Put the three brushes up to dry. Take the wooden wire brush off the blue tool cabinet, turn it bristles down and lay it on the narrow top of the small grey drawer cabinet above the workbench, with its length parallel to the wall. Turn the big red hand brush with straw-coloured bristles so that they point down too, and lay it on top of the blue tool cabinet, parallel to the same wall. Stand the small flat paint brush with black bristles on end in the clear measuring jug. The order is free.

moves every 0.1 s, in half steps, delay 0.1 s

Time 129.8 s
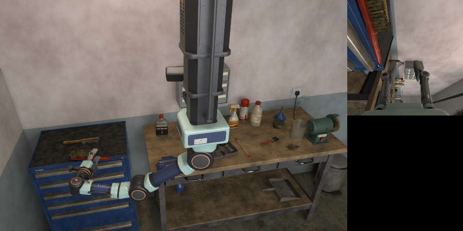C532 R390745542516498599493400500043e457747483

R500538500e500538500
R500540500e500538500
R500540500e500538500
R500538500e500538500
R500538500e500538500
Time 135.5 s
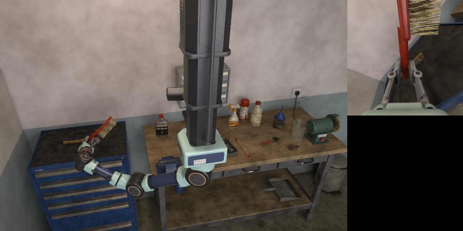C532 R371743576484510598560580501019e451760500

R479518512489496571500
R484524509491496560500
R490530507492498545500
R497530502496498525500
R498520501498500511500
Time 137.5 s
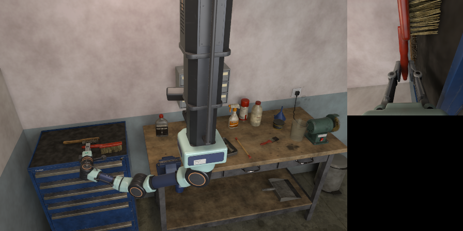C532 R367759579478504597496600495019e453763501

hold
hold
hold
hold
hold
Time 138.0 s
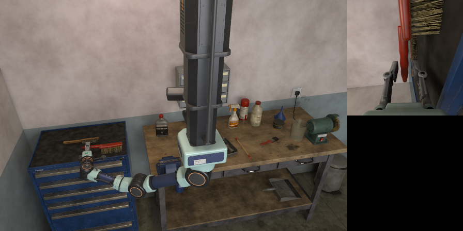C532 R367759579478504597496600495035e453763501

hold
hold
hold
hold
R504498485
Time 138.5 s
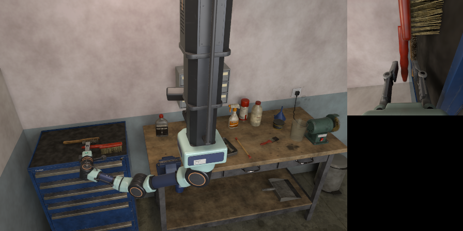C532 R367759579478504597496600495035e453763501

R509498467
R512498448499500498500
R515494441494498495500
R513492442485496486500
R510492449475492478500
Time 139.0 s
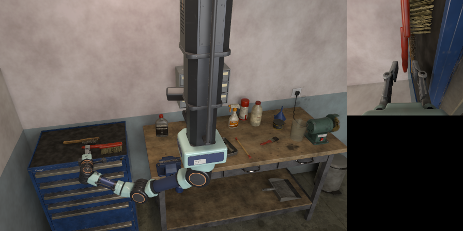C532 R369759569477507597498600492035e456770496

R507494454466488475500
R504500458458484476500
R504506463458482478500
R501510467456480482500
R501516470456480487500
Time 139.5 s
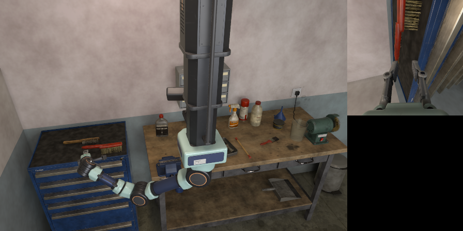C532 R371758556470542586521591463035e455770494

R498518470456478489500
R498518470458478493500
R498518472465480495500
R496518473470482496500
R497516478477486499500
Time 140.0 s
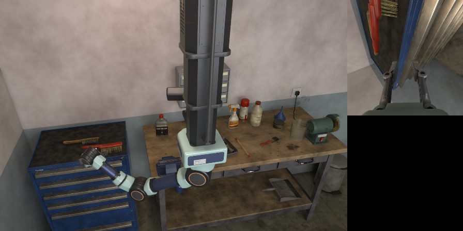C532 R371763548460572557538570439035e454766499

R499508488487492499500
hold
R500500500
hold
hold
R500492500e500494500
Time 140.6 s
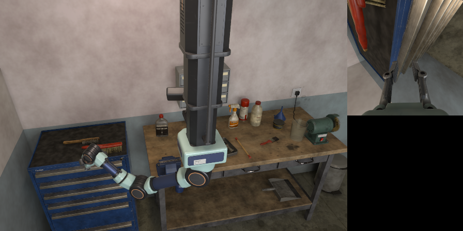C532 R370765545457577547543563435035e454766501

R500480500e500480500
R500466500e500466500
R500456500e500458500
R500448500e497454502
R500452500e497456502
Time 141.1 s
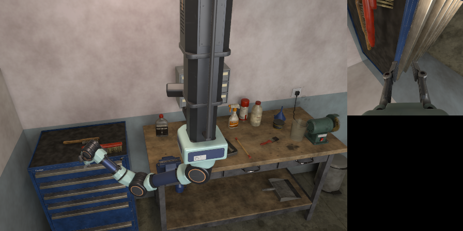C532 R371758545457577547542563435035e454759501

R498462501e500462500
R500464500e500464500
R500464500e500464500
R499462498e500462500
R500464500e502464499
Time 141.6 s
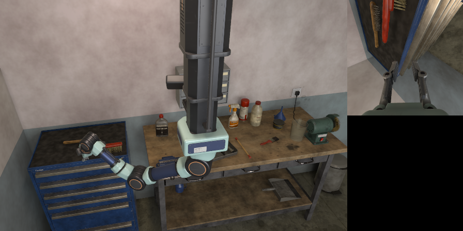C532 R370746545457577547542563435035e454748501

R500464500e503464500
R500464500e503462500
R500460500e500460500
R500460500e500460500
R500470500e503466500
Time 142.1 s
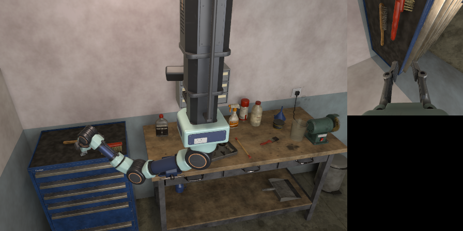C532 R370736545457577547542563435035e454737501

R500482500e504478499
hold
R500500500
hold
hold
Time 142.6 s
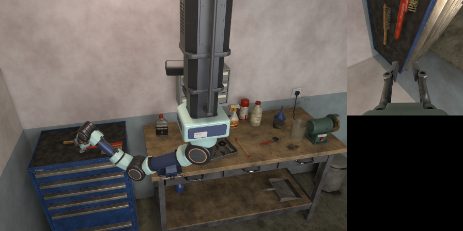C532 R370732545457577547542563435035e454733501

B501500500
B507500500
B518500500
B530500500
B542500500
B551500500
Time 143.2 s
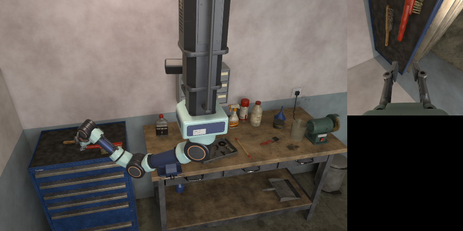C532 R369732551457577547542563435035e453733508

B557501500
B563501500
B564500500
B563500500
B558500500
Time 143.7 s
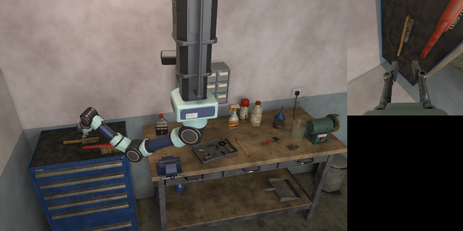C532 R363732583457577547542563435035e447733539

B550501500
B543501500
B532500500
B520500500
B507500500
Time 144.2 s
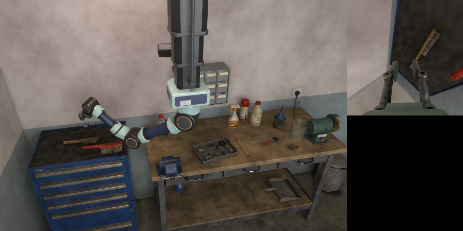C532 R358731609457577547542563435035e442732565

hold
hold
hold
hold
hold
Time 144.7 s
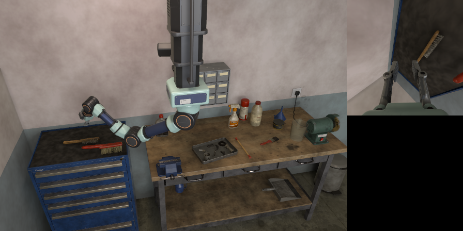C532 R358732610457577547542563435035e442732566

R499512498489500505512
R495524496477502509500
R493532497465504513500
R492536496457506516500
R493542497450510516500
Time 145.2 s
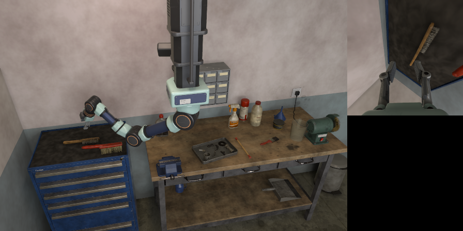C532 R357737609452582532536552422047e443733569

R489542495448510517500
R487542495450512516500
R485542496456512511500
R480540497469508507500
R480536499482504505500
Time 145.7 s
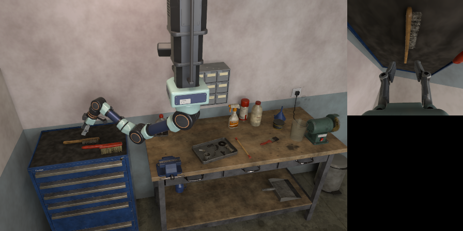C532 R353749608444583502522517404047e448735577

R487522499491502504500
hold
hold
hold
hold
R482522498500502500500
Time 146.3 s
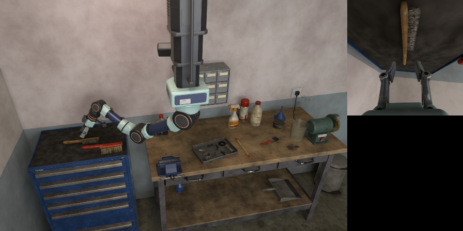C532 R351753608442581497521512403047e448735579

R463542496
R461546496500502500500
R467542499
R474534498
R480528499
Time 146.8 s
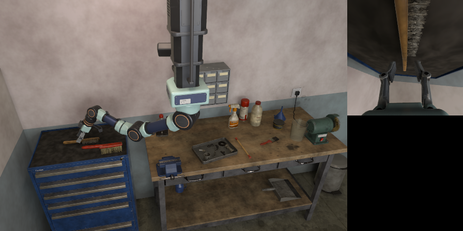C532 R343763608442582498519511403047e445731578

R486520500
R490514500
hold
hold
hold
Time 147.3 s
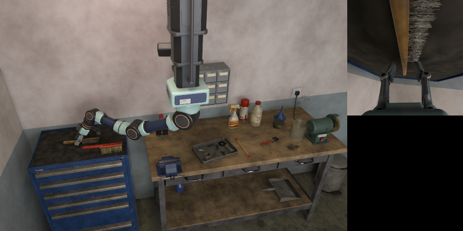C532 R340767607442581498519511403047e443728578

R498500501500500500460
R498500501500500500460
R500500500500500500460
R502500499500500500460
R500500500
hold
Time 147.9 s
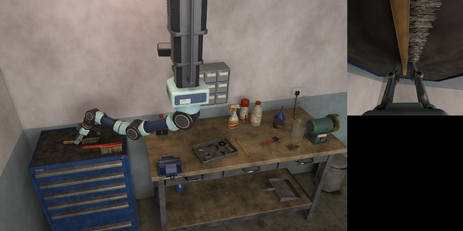C532 R340767607442581498519511403015e443728578

hold
hold
hold
hold
R500482500
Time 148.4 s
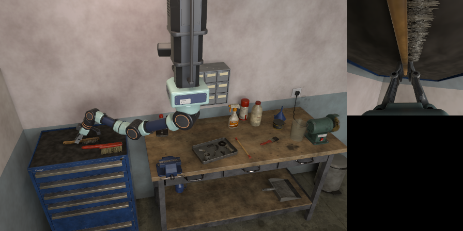C532 R340767608442581498519511403011e443728578

R501464502
R507446507
R520438515
R537432528
R552430542500500500500
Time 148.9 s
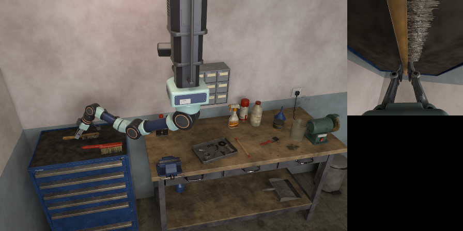C532 R342756609442581498519512403011e443727579

R564430556501500502500
R573430566502500503500
R578434570503498505500
R579438571504498509500
R581440573505498511500
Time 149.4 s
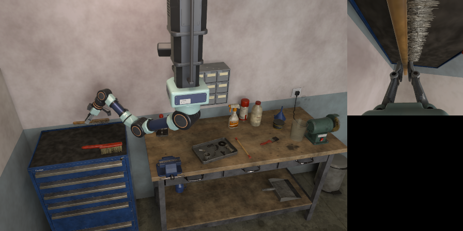C532 R360737624439579500519514403011e450730588

R582440574508498511500
R573444569508498511500
R568450562505498511500
R553460548503498508500
R543468536503500505500
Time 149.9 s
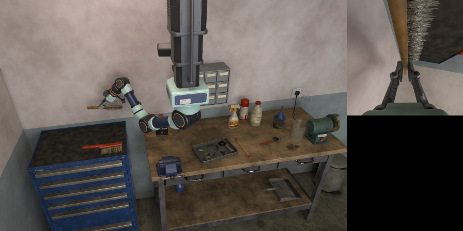C532 R380722642430572503518522404011e461731600

R524484520
R507494507
hold
hold
B499500500
